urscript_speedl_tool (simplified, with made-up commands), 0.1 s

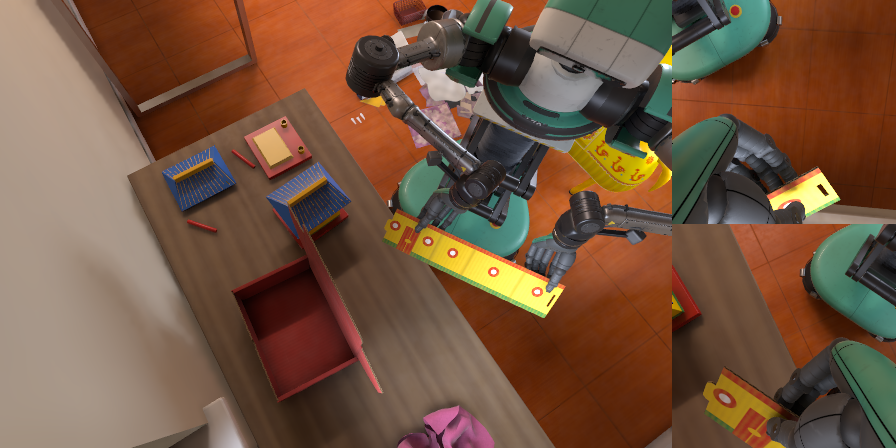R 196 941 339, -51 68 -52, 22 69 69, 0, tips 15 41 124, 20 53 126, 4 51 125, -12 49 122, -27 48 110. L 474 943 204, -17 63 -76, -25 -77 -59, 15, tips 16 -33 124, 21 -62 125, 4 -63 125, -12 -63 122, -28 -65 109. Base. Camera 1135, 0 94 34, 100 0 0

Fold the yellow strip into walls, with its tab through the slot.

right: speedl(in_tool([0.000, 0.000, 0.000, 0.00, 0.00, 0.00]), a=5)
right: rq_move(255)
right: set_thumb([0.000, 0.000, 0.000])
right: set_index([0.000, 0.000, 0.000])
right: set_middle([0.000, 0.000, 0.000])
right: set_ring([0.000, 0.000, 0.000])
right: set_little([0.000, 0.000, 0.000])
left: speedl(in_tool([0.000, 0.000, 0.000, 0.00, 0.00, 0.00]), a=5)
left: rq_move(230)
left: set_thumb([-0.003, -0.016, 0.008])
left: set_index([0.000, 0.009, 0.002])
left: set_middle([0.000, 0.012, 0.002])
left: set_ring([0.000, 0.020, 0.000])
left: set_little([0.000, 0.022, 0.000])
set_base([0.000, 0.000, 0.00])
